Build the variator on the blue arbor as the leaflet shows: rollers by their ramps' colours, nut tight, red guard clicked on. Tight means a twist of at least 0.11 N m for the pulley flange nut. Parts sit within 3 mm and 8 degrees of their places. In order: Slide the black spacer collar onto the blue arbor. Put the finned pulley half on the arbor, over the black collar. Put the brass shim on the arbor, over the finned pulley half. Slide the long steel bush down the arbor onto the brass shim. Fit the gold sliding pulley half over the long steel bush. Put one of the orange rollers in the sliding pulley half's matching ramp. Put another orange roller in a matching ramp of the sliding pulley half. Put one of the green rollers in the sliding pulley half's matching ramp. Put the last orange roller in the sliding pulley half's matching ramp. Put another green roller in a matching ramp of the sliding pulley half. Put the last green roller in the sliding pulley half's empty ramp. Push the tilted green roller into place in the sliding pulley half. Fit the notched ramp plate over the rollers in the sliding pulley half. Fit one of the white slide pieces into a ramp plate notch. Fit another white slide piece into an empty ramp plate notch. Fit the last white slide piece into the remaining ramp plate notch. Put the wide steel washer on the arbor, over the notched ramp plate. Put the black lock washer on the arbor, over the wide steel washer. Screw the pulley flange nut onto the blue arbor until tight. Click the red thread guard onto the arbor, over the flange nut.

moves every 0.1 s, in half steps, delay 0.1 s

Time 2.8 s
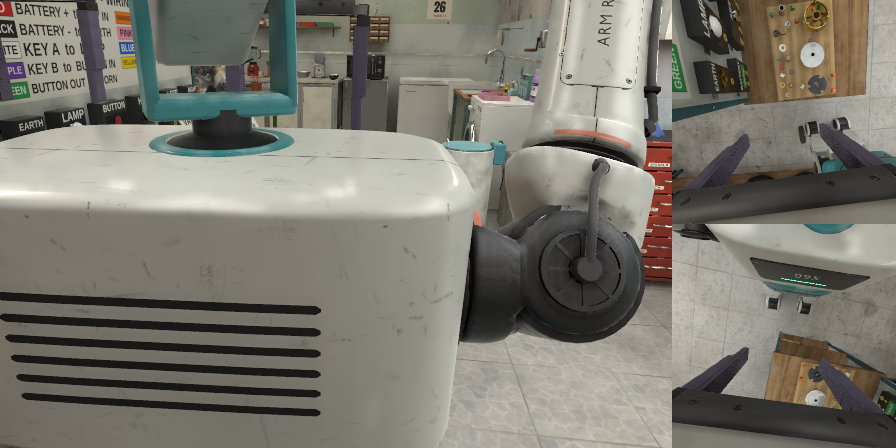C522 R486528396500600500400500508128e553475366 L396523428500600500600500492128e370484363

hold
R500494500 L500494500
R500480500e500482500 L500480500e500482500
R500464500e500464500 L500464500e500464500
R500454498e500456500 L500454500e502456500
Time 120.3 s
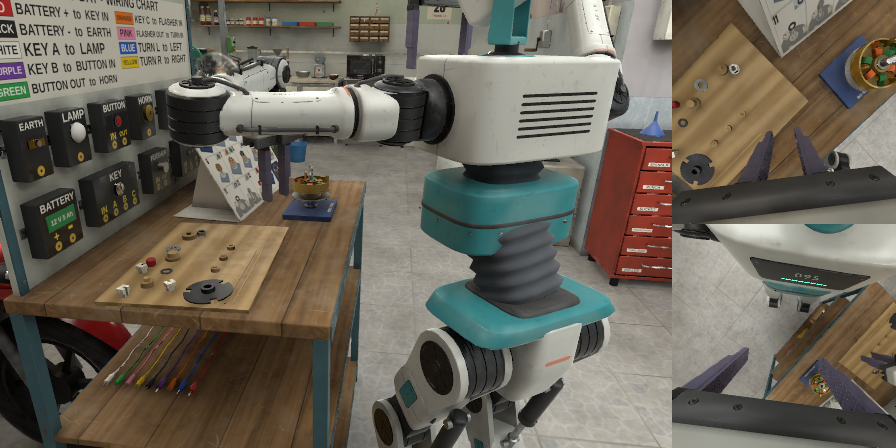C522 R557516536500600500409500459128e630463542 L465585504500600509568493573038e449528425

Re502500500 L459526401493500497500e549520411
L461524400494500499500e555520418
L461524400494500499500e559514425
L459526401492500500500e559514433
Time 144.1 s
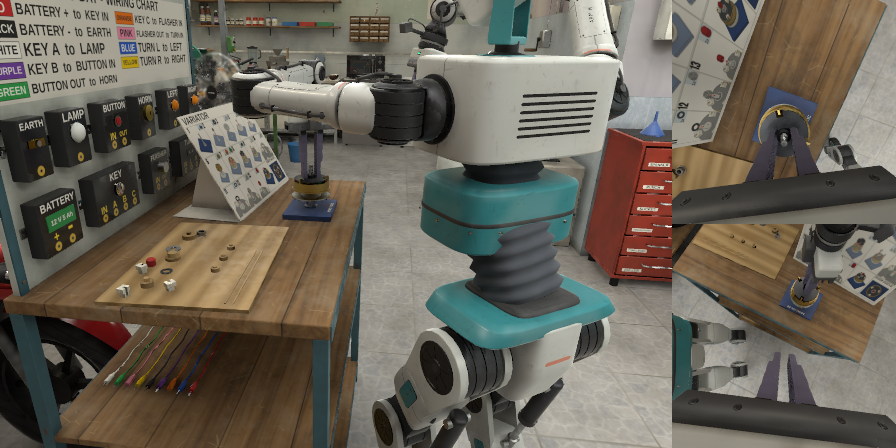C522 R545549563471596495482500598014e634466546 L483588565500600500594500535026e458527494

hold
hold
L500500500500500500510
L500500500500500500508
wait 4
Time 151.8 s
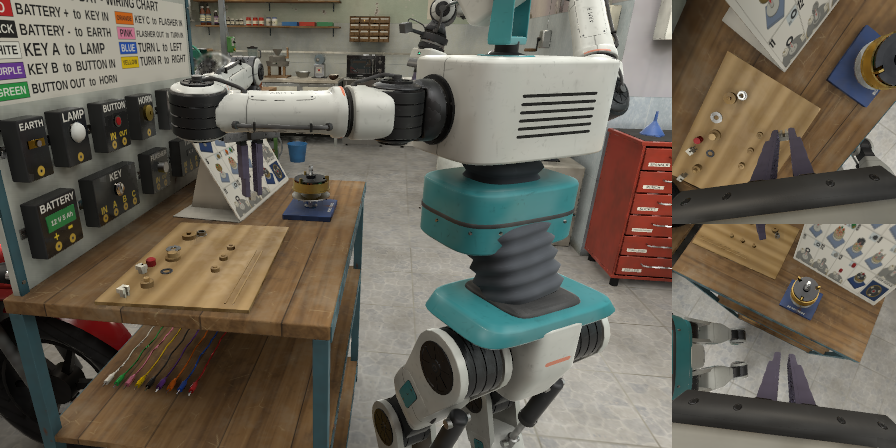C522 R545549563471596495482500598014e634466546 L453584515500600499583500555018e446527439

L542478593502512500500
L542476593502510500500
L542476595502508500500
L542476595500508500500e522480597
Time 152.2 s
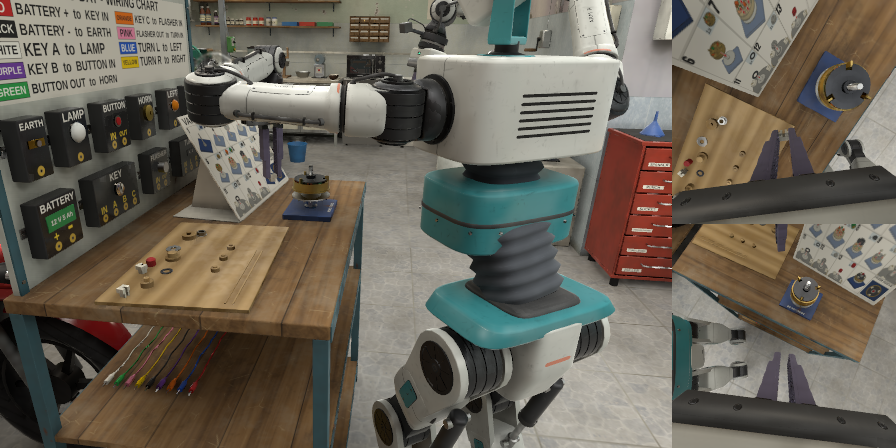C522 R545549563471596495482500598014e634466546 L462579536500600500588500548018e446525461

L542478593500510500500
L542476593502508502500
L538480586502506502500
L531486573502506502500
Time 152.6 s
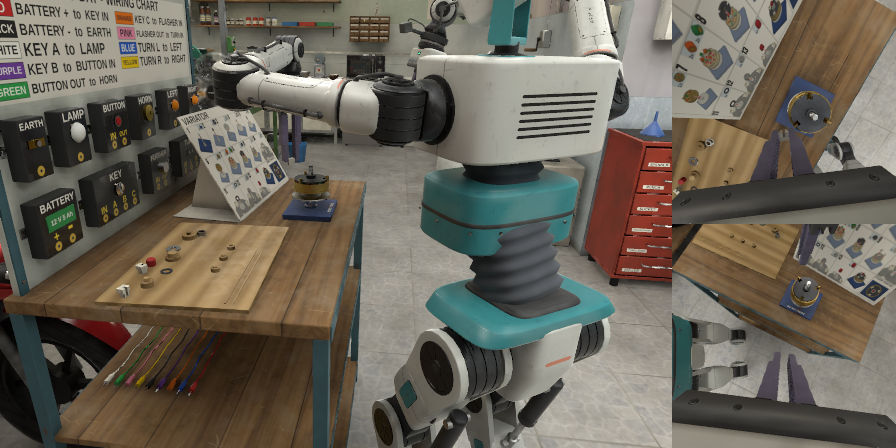C522 R545549563471596495482500598014e634466546 L472574556500600499590500543018e452521483

L526496562
L523504554502502500500
L519520547
L514538536
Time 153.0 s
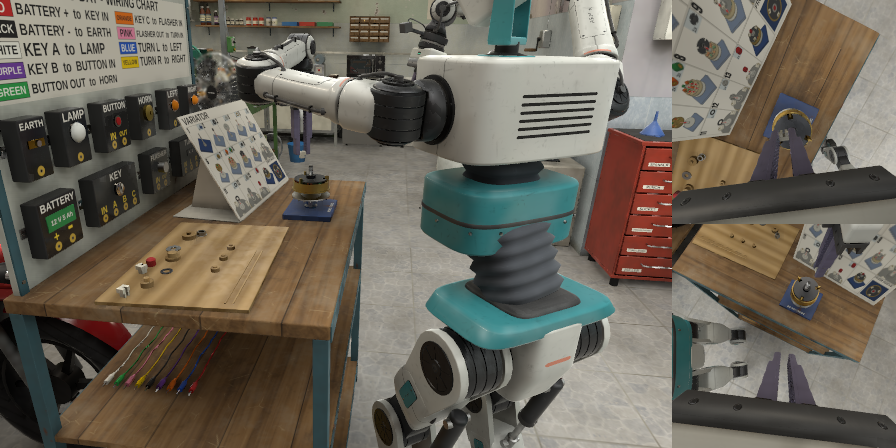C522 R545549563471596495482500598014e634466546 L478573570500600499591500540018e461520497

L509544523
L504538509
L500524502
hold
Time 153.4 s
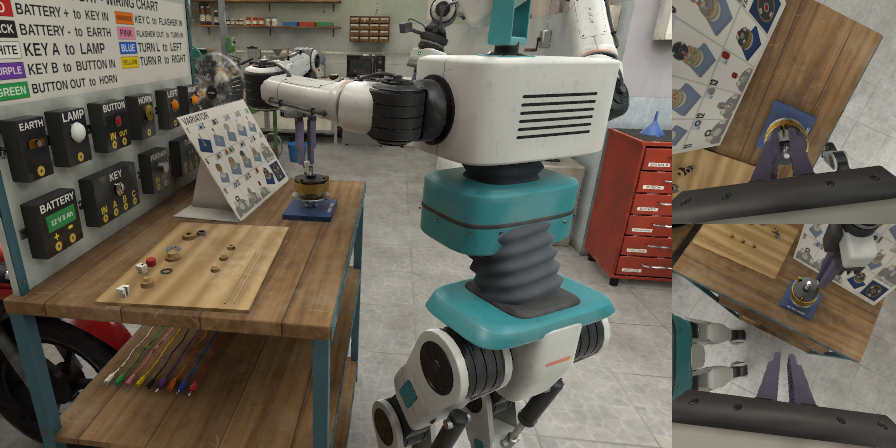C522 R545549563471596495482500598014e634466546 L480582574500600499591500540018e464524501

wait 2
L500500500
L502504500
L502506500
L500506500e500496498
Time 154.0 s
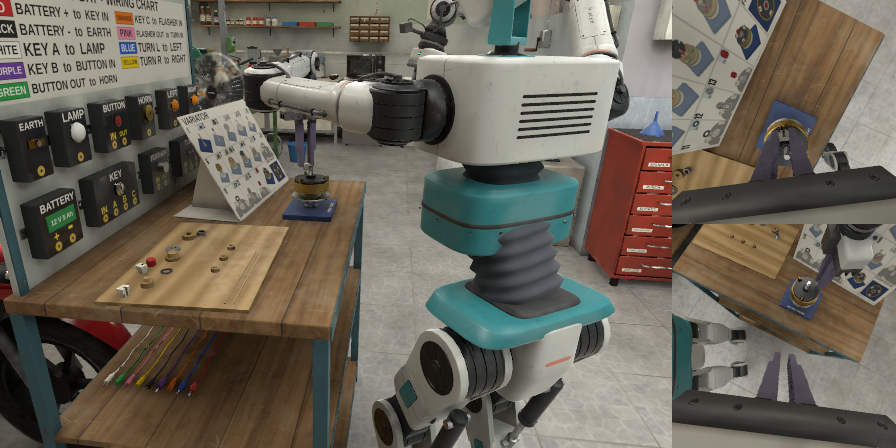C522 R545549563471596495482500598014e634466546 L480583574500600500591500540018e463524501

L500508500
L500506500
L500506500
L498506502
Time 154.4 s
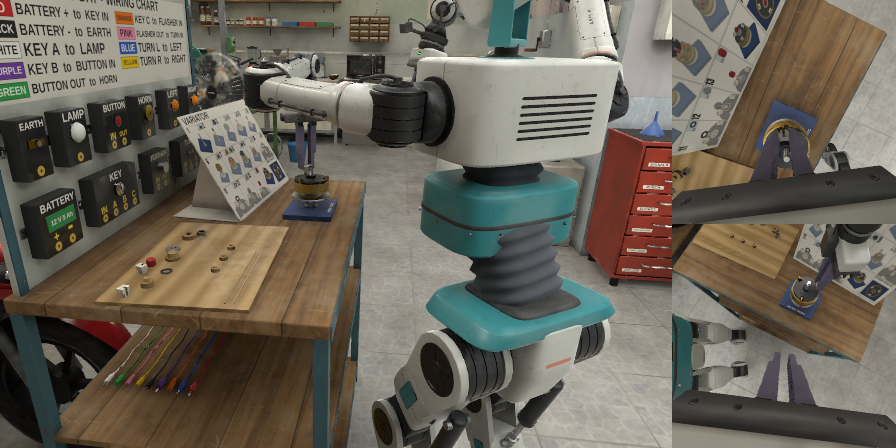C522 R545549563471596495482500598014e635467545 L480584574500600500591500540018e463524501

L498506502
hold
L500506500
L500508500
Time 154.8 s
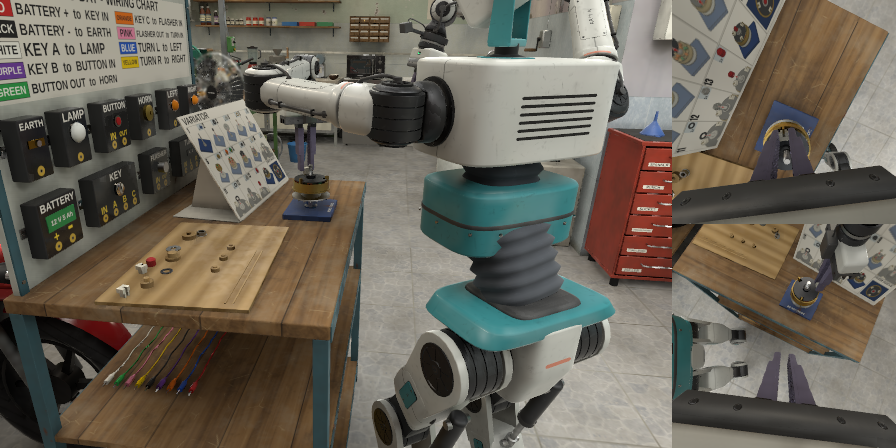C522 R545549563471596495482500598014e635467545 L480585574500600500591500540018e463525501

L500508500500502500500
L500508500502504500500
L502508502502506500500
L502510502500506500500
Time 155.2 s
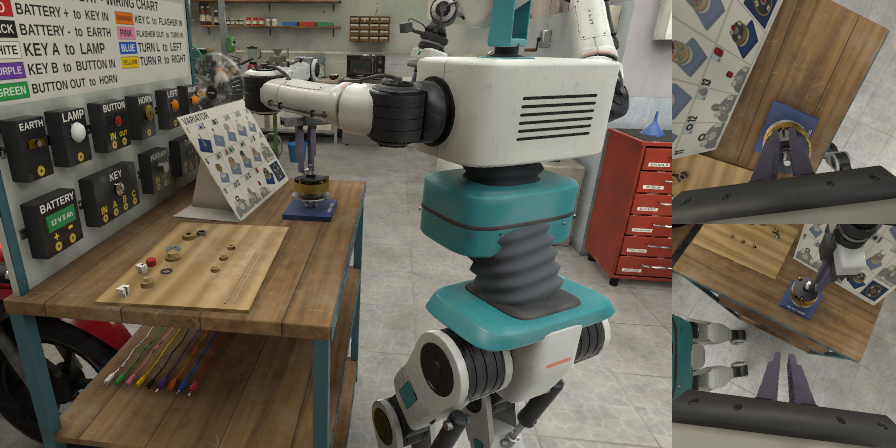C522 R545549563471596495482500598014e634467545 L480586574500600500592500539018e463526501

hold
L500510502500502500500
hold
hold
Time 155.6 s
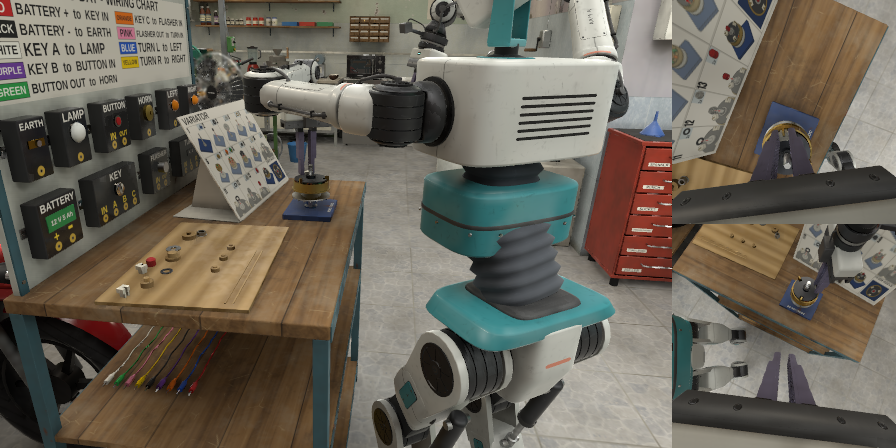C522 R545549563471596495482500598014e634467545 L480588574500600500593500536018e463526501

L500500500
L500500500500500500510
L500500500500500500508
hold
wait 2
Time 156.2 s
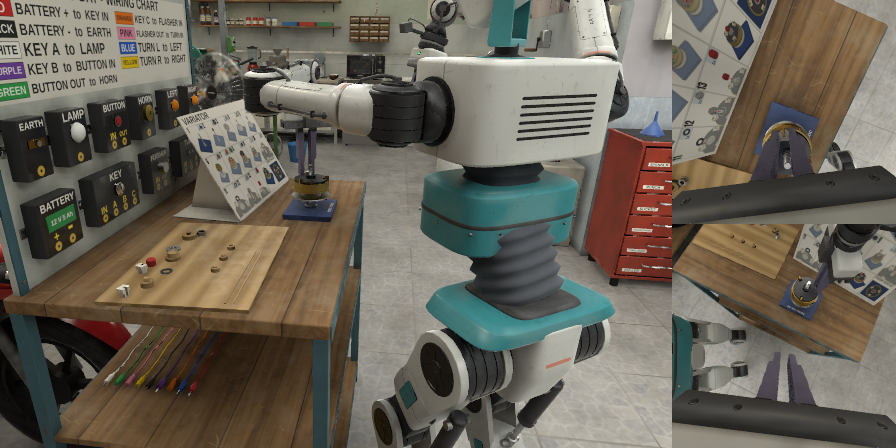C522 R545549563471596495482500598014e634467545 L480588574500600500593500536020e463526501

hold
L500492500
L500480500
L497460495
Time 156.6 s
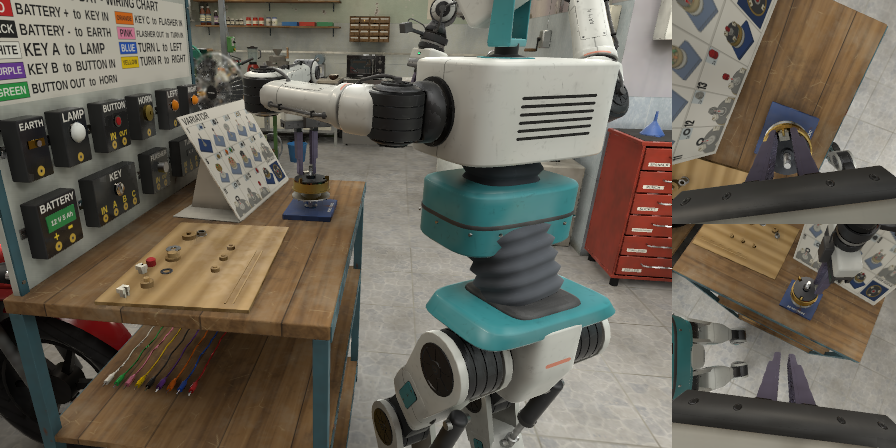C522 R545549563471596495482500598014e634467545 L480587574500600500593500536026e463526501

L492438483
L477442460500498500505
L459468429500494500500e454484435
L447496410498490500500
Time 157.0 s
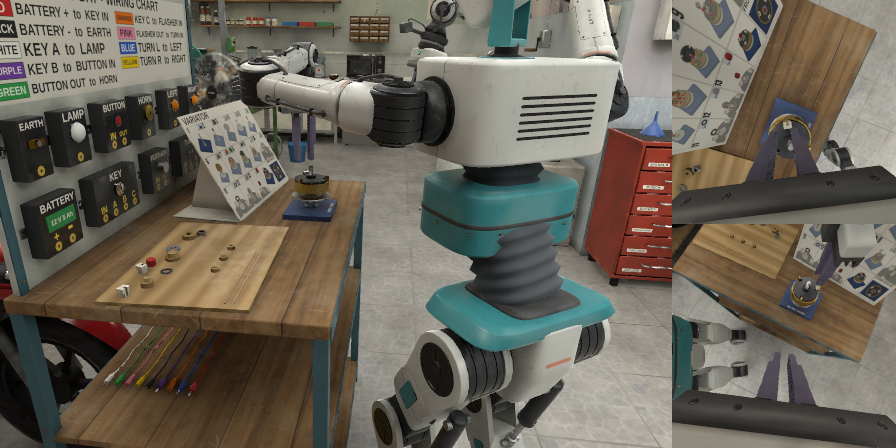C522 R545549563471596495482500598014e634467545 L478576570500600501593500537026e461522497

L445512404498488500500
L446520406498486498500
L446518406500482498500
L446518406500480498500
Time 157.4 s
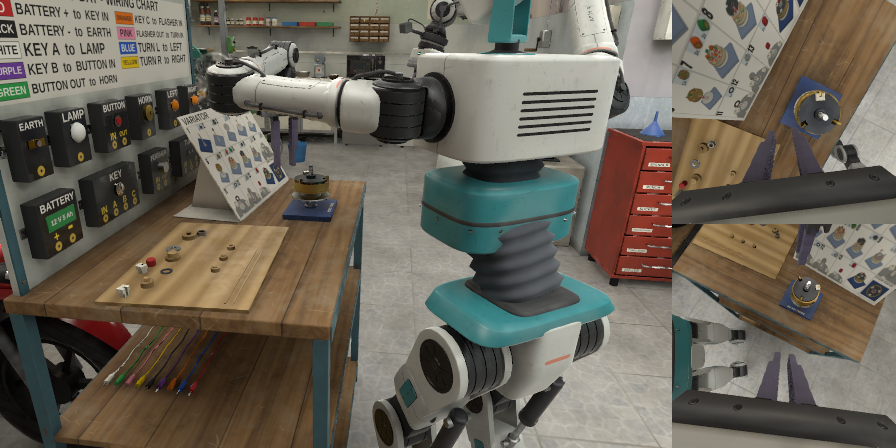C522 R545549563471596495482500598014e634465546 L466578550500600501590500545031e449523477

L446520406498480500500
L446518406498480500500
L446518406498478498500
L446518406498476498500
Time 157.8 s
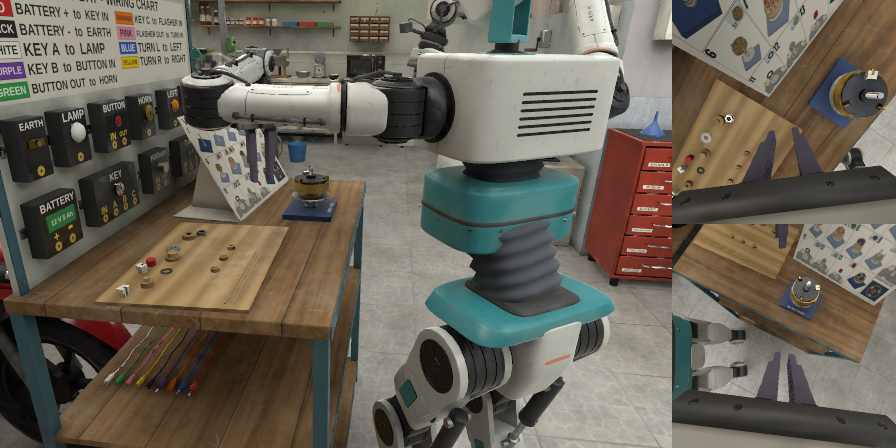C522 R545549563471596495482500598014e634465546 L454582529500600501582500558031e445526455

L446518406498476500500
L446520406498476500500
L446518406500478500500
L444518406500478500500
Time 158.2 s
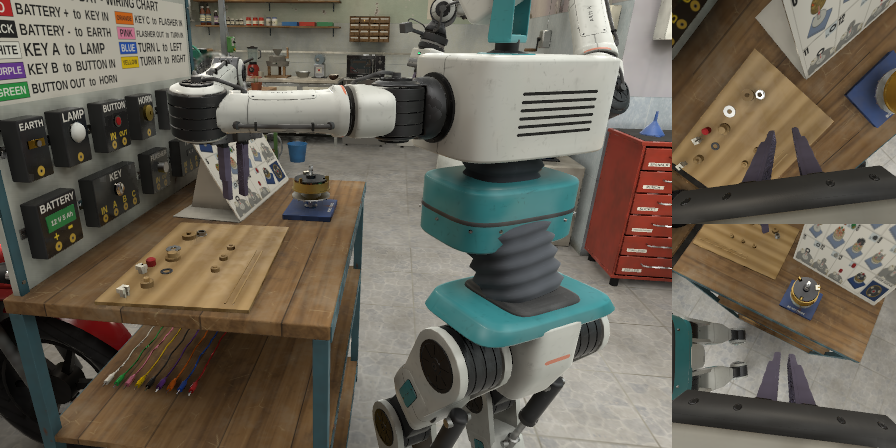C522 R545549563471596495482500598014e634465546 L441586508500600501570500572031e447527433

L446518406498476500500e528504426
L446518406498476500500e528506434
Re500502498 L446518406498478500500e531508438
L444518406500480500500
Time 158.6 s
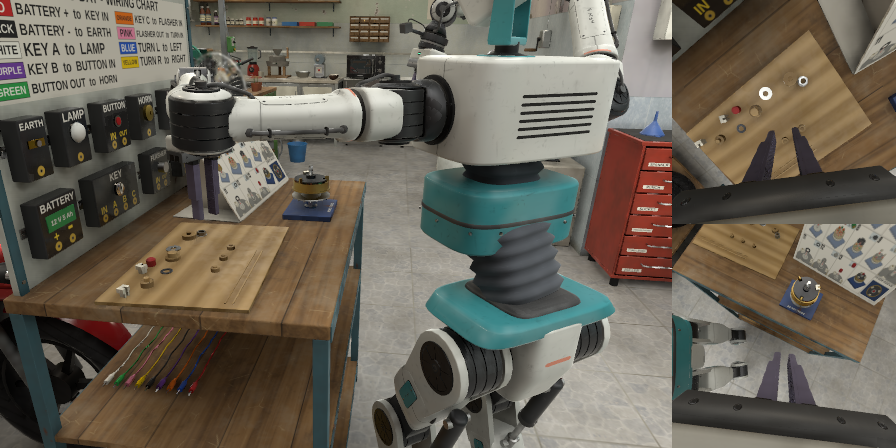C522 R545549563471596495482500598014e634466546 L429590487500600500556500583031e453528416

L444518406500480500500
L446520406498480500500
L446518408498482500500
L449516411498486500500
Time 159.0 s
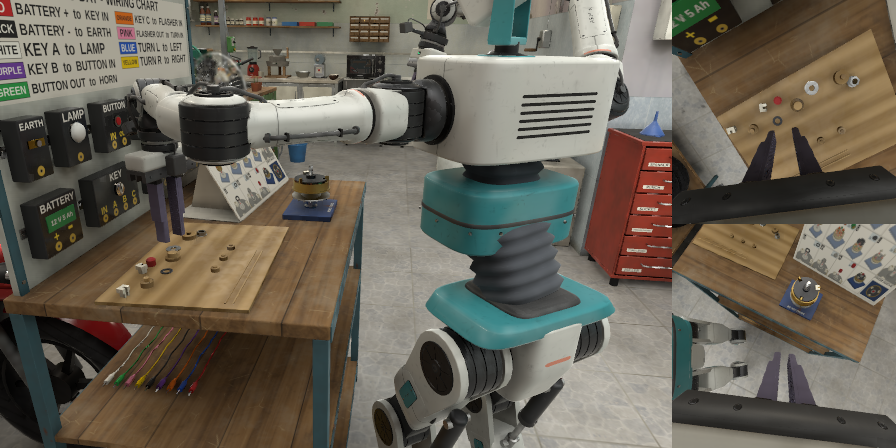C522 R545549563471596495482500598014e634466546 L417594467500600501542499591031e460528405

L455516422498488502500e515504478
L460518433500490502500e511504485
L464522441e508502488
L473526455498496500500e503500495
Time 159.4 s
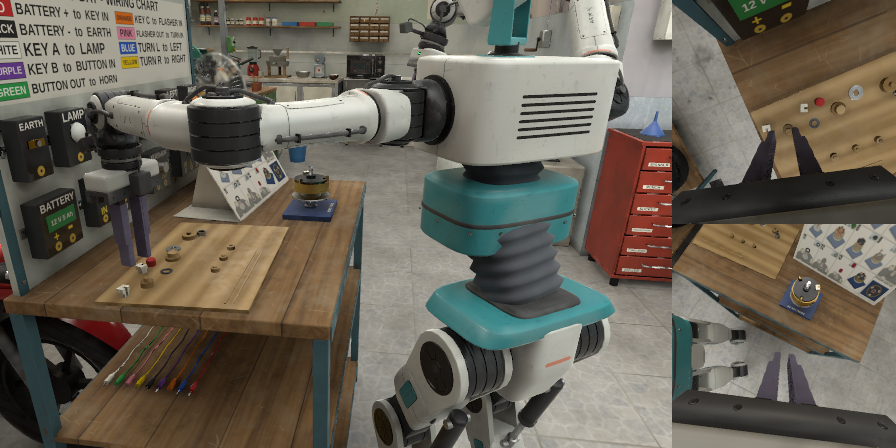C522 R545549563471596495482500598014e634466546 L407598449500600501534499594031e463528400

L486528476e501502496
L496522493
L500510498
hold
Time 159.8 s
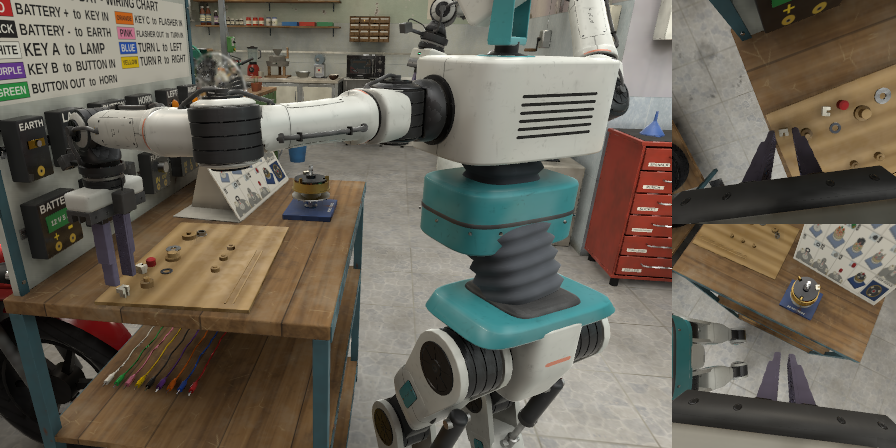C522 R545549563471596495482500598014e634466546 L403603443501600500532500595031e464529400

hold
L500510500
L502518500
L502522500
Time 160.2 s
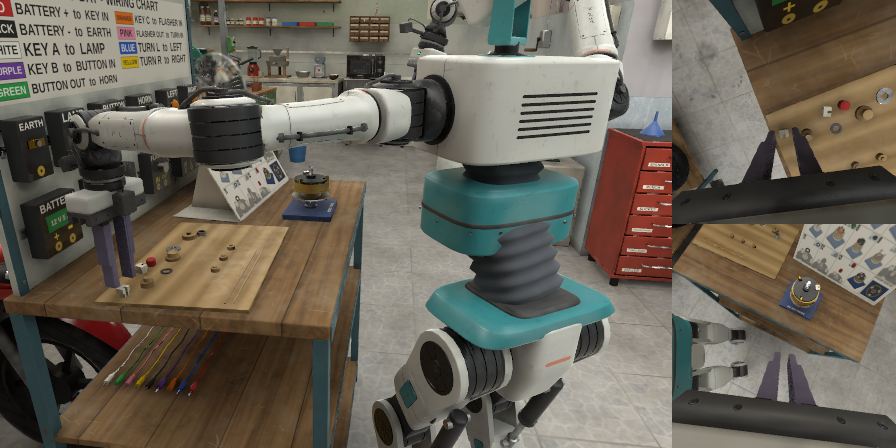C522 R545549563471596495482500598014e634466546 L403604443500600500532500595031e464529400

L500520500
L500512500
hold
hold
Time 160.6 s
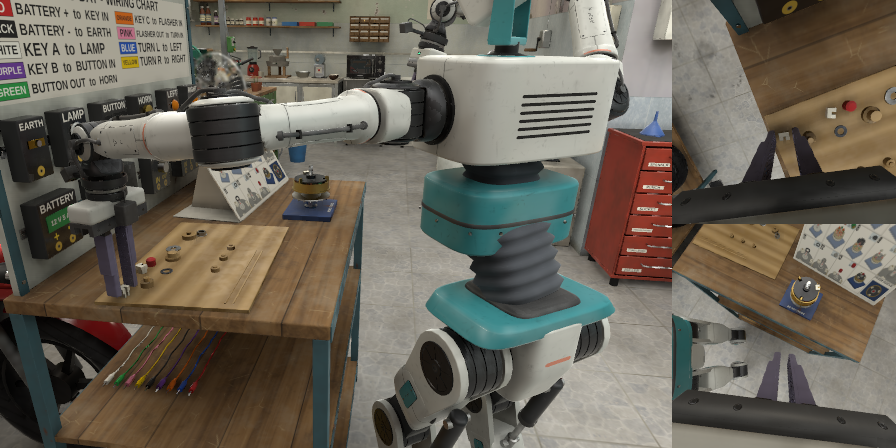C522 R545549563471596495482500598014e634466546 L403608443500600500532500595031e463529400

L500500500500502502479
hold
L500500500500500500500
hold
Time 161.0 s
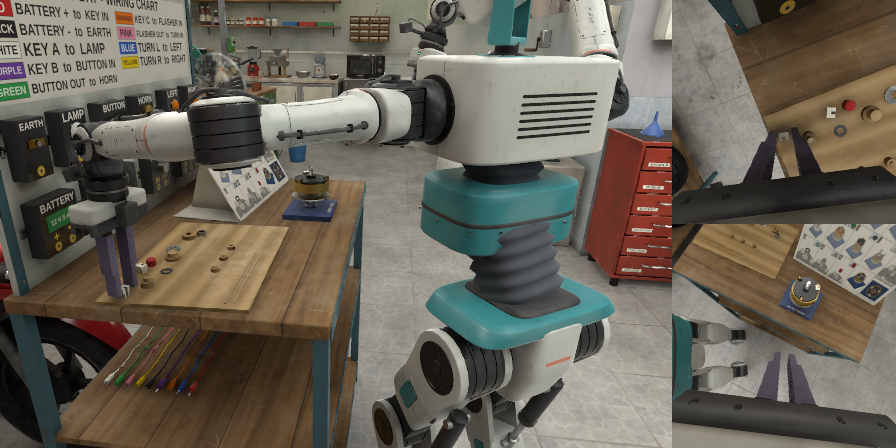C522 R545549563471596495482500598014e634466546 L403608443499600500533500594019e464529400

L500498500
L500488500
L503474503
L518464525
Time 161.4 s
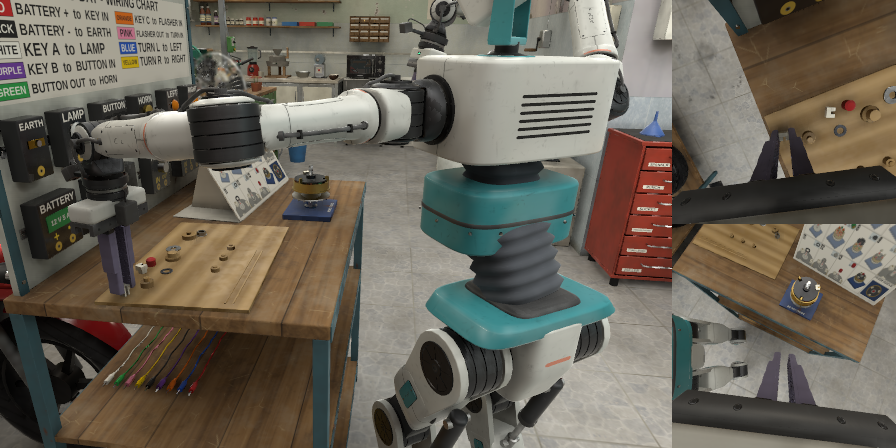C522 R545549563471596495482500598014e634466546 L403607443500600500533500595018e464529400

L535460547
L551466568500498498500
L560474581e488502511
L563480586502498500500e486506518
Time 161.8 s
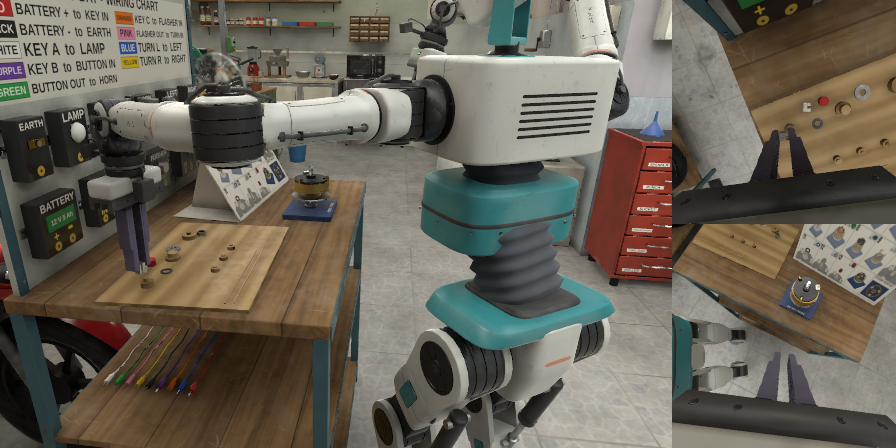C522 R545549563471596495482500598014e634466546 L410599452499600500532501595018e464528400

L563484586502496500500e481504523
L563484586e475502532
L563484586502496498500
L563484586
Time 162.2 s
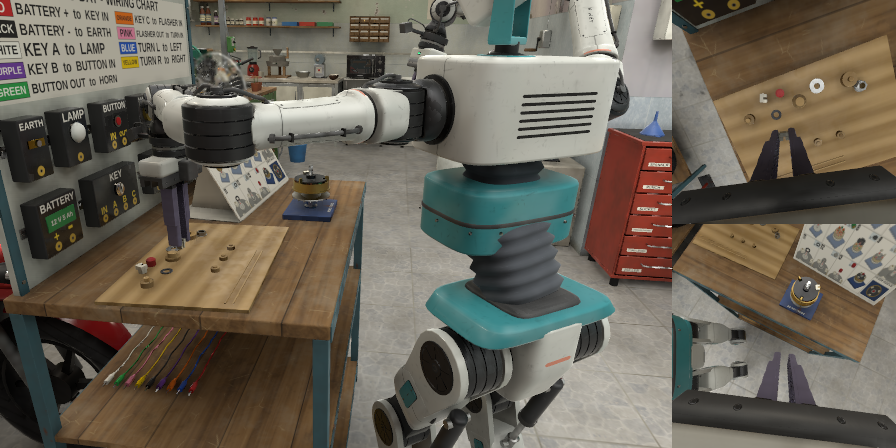C522 R545549563471596495482500598014e634466546 L424595471499600500530500595018e460529405

L563484586500496498500
L563484586500496498500
L563484586502496500500
L563484586502494500500
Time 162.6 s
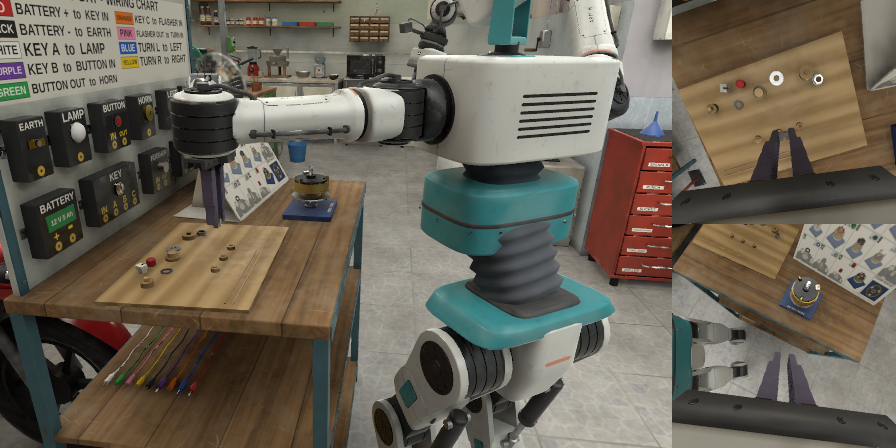C522 R545549563471596495482500598014e634466546 L438592490500600499527501596018e453528417

L563482586
L562484584500496498500
L563484586500496500500e482492590
Re501502504 L563484586502496500500e486488593
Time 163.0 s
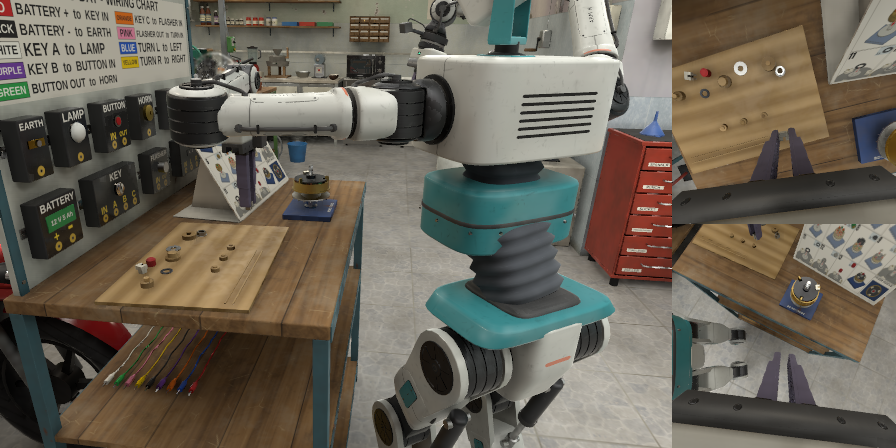C522 R545549563471596495482500598014e634466546 L452588509500600500523500597018e446528434

L563484586502494500500e493490596
L562484584e500492598
Re502502500 L563482586502496500500e508488599
L563484586502496500500
